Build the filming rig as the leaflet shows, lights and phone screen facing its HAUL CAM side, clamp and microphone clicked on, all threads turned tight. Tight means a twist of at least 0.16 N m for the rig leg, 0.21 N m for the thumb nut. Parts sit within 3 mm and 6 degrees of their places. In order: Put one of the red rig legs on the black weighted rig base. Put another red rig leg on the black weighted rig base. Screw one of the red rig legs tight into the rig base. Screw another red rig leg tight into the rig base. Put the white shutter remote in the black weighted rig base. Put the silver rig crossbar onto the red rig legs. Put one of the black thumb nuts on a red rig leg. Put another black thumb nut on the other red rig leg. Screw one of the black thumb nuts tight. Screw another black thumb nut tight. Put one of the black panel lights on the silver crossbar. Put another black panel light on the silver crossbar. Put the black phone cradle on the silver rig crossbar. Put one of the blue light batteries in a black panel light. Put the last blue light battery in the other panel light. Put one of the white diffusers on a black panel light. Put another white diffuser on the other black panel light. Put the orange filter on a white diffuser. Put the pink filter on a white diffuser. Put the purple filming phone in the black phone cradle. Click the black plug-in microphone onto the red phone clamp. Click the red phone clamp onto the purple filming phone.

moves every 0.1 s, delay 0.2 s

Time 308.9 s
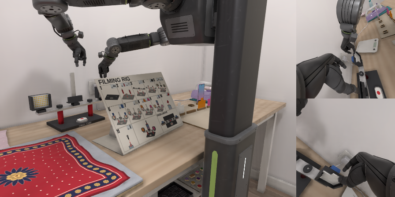C513 R438532534498600501433498574007t513525605i513553606m505537561r492534553l482534547e530475537 L416513498500600500479500402033t512492605i513429605m505463562r492466555l482467550e430458405

R558507536r500500502
R558508536l501499502
R559509535e554499528
R559508535
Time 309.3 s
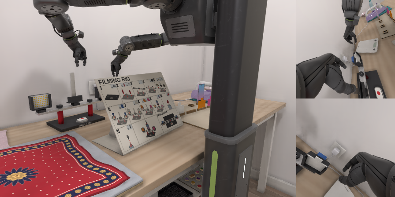C513 R455532546498600501432498573006t513526604i513553606m505537562r492533555l481534548e548476550 L416513498500600500479500402033t512492605i513429605m505463562r492466555l482467550e430458405

R558508536500500498500
R558508536
R555509534
R548507529
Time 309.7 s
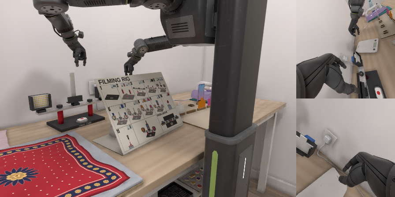C513 R474534557498600501432498573006t513526604i513553606m505537562r492533556l482533550e566475557 L416513498500600500479500402033t512492605i513429605m505463562r492466555l482467550e430458405

R538506523e533495505
R524503514
hold
hold
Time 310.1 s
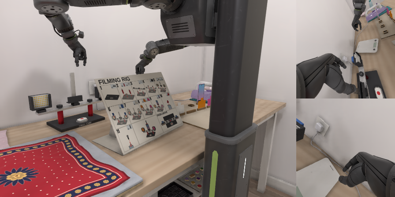C513 R489537567499600501432499573006t513526604i513553606m505537562r492533556l482533550e579474559 L416513498500600500479500402033t512492605i513429605m505463562r492466555l482467550e430458405

hold
hold
hold
hold
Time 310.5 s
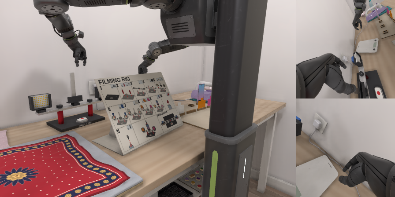C513 R490537568500600501432499573006t513526604i513553606m505537562r492533556l482533550e580474559 L416513498500600500479500402033t512492605i513429605m505463562r492466555l482467550e430458405

hold
R500499499
hold
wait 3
B495496500
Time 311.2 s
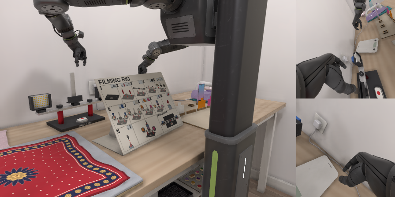C513 R490537568500600501432499573006t513526604i513553606m505537562r492533556l482533550e580474559 L416513498500600500479500402033t512492605i513429605m505463562r492466555l482467550e430458405

B486488500
B476478499
B467470499
B459464499
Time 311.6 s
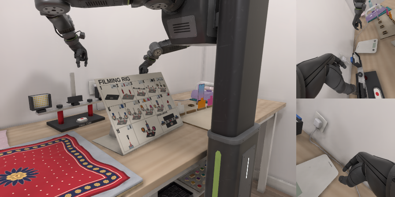C513 R496538567500600501432500573006t513526604i513553606m505537562r492533556l482533550e587473559 L421514497501600500479500402033t512492605i513429605m505463562r492466555l482467550e437458404

B454460499
B452457498
B451457498
B453458499
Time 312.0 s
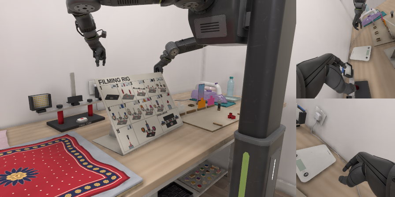C513 R522537565499600501432499574006t513526604i513553606m505537562r492533556l482533550e612473556 L448513495500600500479500402033t512492605i513429605m505463562r492466555l482467550e461458402

B457462499
B463467499
B471474499
B480483499
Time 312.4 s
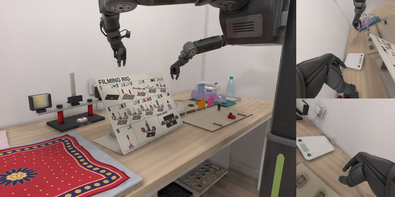C513 R547537563499600501433499574006t513526604i513553606m505537562r492533556l482533550e636474554 L473513494499600500479500402033t512492605i513429605m505463562r492466555l482467550e485458401

B490492499
hold
hold
hold
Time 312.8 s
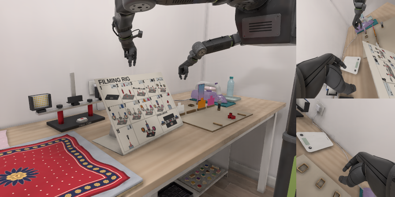C513 R554537562499600500433499574006t513526604i513553606m505537562r492533556l482533550e643474553 L480513493500600500478500402033t512492605i513429605m505463562r492466555l482467550e492458400

hold
hold
hold
hold
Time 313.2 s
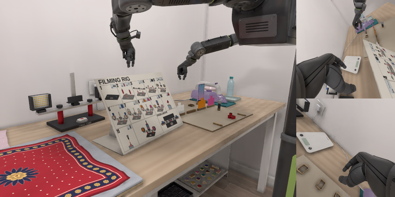C513 R554537562500600501433499574006t513526604i513553606m505537562r492533556l482533550e643473553 L479513493500600500478500402033t512492605i513429605m505463562r492466555l482467550e491458400

hold
R515503498t500499500i500501500 L504502513500496500500t500499500i500501500
R533507496500501500500t500495500i499505500 L510503527500491500500t500494500i500507500
R553512494500502500500 L517505544500485500500t500489500i500512500
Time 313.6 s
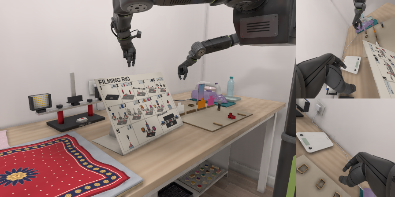C513 R554537562500600501433499574007t513526604i513553606m505537562r492533556l482533550e644474553 L479513494500600500479500402033t512492605i513429605m505463562r492466555l482467550e491458400

R565517493499502500500 L521507555500481501500t500489500i500511500
R568524493499502500500 L524508562500478501500t500496500i500506500
R563532492499502499500 L525509564501477501500t500496500e507497561
R547537494e530504491 L531510558501476500500t500497499i500505499l500500499e511498558
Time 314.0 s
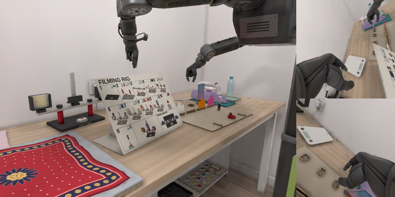C513 R573542560499600501434499575013t513521604i512557606m505537563r492533556l482533550e660474551 L485516510500600499498499400017t513482605i513441606m505463562r492466555l482467550e491458414

R530536495 L539510550501477501500t501493498i501508498m500500498r500500498l500500498
R514525497 L550509535501477501500t500499500i500499500m500500501r499500500l501500500
L560509520501478501500i500497501m500500501l500500501
R502504498 L566508506501480501500r500500501
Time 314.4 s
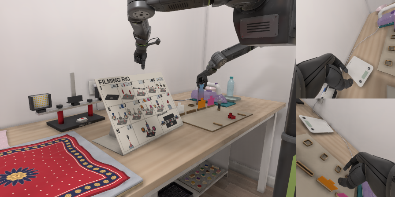C513 R585554559500600500435500576013t513521604i512558606m505537563r492533556l482533550e668476548 L496519527500600499524499403009t513477604i513446605m505464561r492467554l482467549e495458432

L569507498501481500500
L569507493501482500500e513511526
L568508492501482500500e516510530
L567513492501483500500e520507535
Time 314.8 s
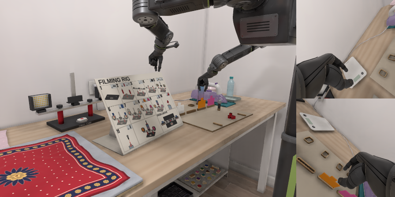C513 R586555559500600500435500576013t513521604i512558606m505537563r492533556l482533550e668476548 L518522529500600500545500411013t513479605i513443606m505464562r492467555l482467550e498461440

L563521492500484500500e524504539
L552535493500487500500e526512536
L538548494500491500500e525522528
L523558495500495499500e521532517
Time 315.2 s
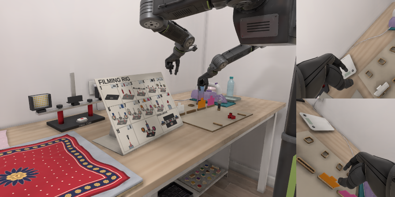C513 R586555559500600500435500576013t513521604i512558606m505537563r492533556l482533550e668476548 L539529527500600500561500421013t513479605i513443606m505464562r492467555l482467550e506464451

L511562496e518536509
L503556497500499500500
L501545498
L500527498
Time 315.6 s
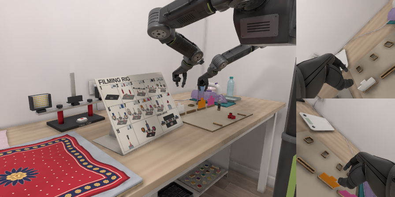C513 R586555559500600500435500576013t513521604i512558606m505537563r492533556l482533550e668476548 L545548526500600500564500424013t513479605i513443606m505464562r492467555l482467550e512474456

L500513498
hold
hold
hold
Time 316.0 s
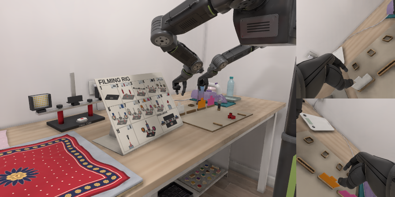C513 R586555559500600500435500576013t513521604i512558606m505537563r492533556l482533550e668476548 L545555526500600500564500423013t513479605i513443606m505464562r492467555l482467550e514479456

hold
L500499499
hold
L499499498
R499499498
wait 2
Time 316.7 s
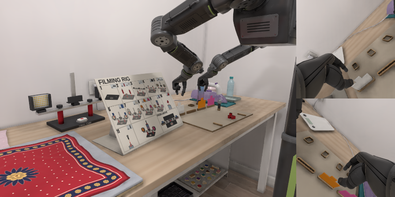C513 R586555559500600500435500576013t513521604i512558606m505537563r492533556l482533550e668476548 L544555526500600500564500424013t513479605i513443606m505464562r492467555l482467550e514479456

R500499499
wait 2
L501514500
R500501498 L502528501500500499500
R501514498500501500500 L503538500e516521505
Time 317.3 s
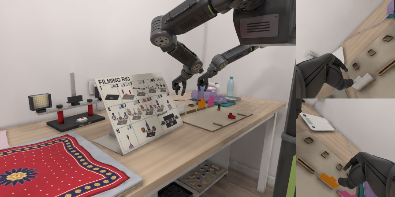C513 R585555559500600500435500576013t513521604i512558606m505537563r492533556l482533550e668476548 L544556526500600500564500424013t513479605i513443606m505464562r492467555l482467550e514479456

R501527497 L502538499t500496500i500504500
R501536497500501501500 L501526499t500494500i500506500
R501536498t500503500i500495500 Lt500494500i500506500
R501525498t500505500i501493500 L500504499t500495500i500507500
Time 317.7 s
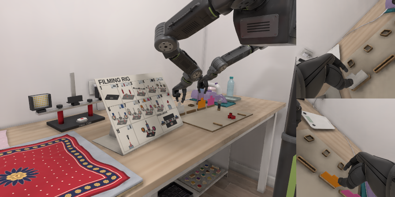C513 R586562558500600500436500577014t513521604i512558606m505537563r492533556l482533550e666480548 L545568526501600500564499424009t513476605i513446606m505464562r492467555l482467550e519486456

Rt500505500i501493500 Lt500495500i501507500
Rt500504500i501493500 Lt500495500i501507500
R500500499t500504500i501493500 Lt500495500i501506499
Rt500504500i501493499 Lt500495500
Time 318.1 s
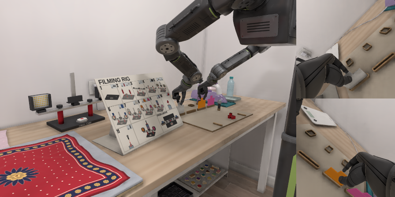C513 R586568558499600500436500577004t513526604i513550606m505537562r492533556l482533550e665484546 L545569526501600500564499423000t513470605i514454606m505464562r492467555l482467550e519487456

Rt500504500i501494499 Lt500498499i500503499
Rt500504500i500497499 Lt500494497i501508497m500500499r500500499l500500499
Ri500499500 Lt500493497m500500497r500500497l501500498
Rt500504498i500495498m500500499r500500499
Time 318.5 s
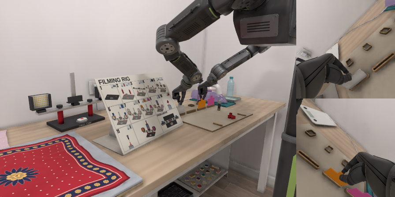C513 R586569558499600500436500577000t513530605i514543606m505537562r492533556l482533550e665484546 L545569526501600500564499424000t513468605i514456605m505464562r492467555l482467550e519487456

Rt501507497i501494497m500500497r500500497l500500498 Lt501492498m500500497r500500497l501500498
Lm500500497l500500498
Rt500507498i501493498m500500497r500500497l500500498 L500497498r500500498l500500498
Rm500500497l500500498 L500484498t501493498m500500497r500499498l500500498
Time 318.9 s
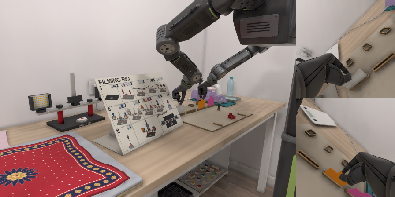C513 R586569558499600500436500577000t513531604i514542605m505537560r492533553l482533548e665484546 L545569526501600500564499424000t513468605i514456605m505463558r492467551l482467547e519487456

R500497498r500500498 L500467498
R500486498m500500497r500500498l500500498 L500449499e484471501
R499472498 L499437499e482463501
R494457498 L498429499r499499499l500499499e481460499
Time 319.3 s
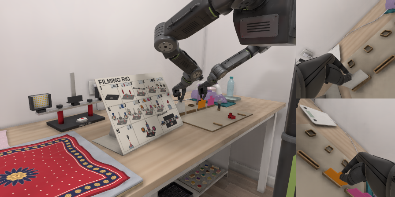C513 R586568558500600500436500577000t512530604i514542605m505537557r492533551l482533546e665483547 L545561526501600500564500424000t513468605i514456605m505463555r492466550l482467545e516482456

R486448498t501508498r500501499l500501499e499477509 L494428500e482451500
R473447497500501499500 L480435504e483447498
R460452495 L463445508e482452491
R451457495500502499500 L447457512499501500500e483463486
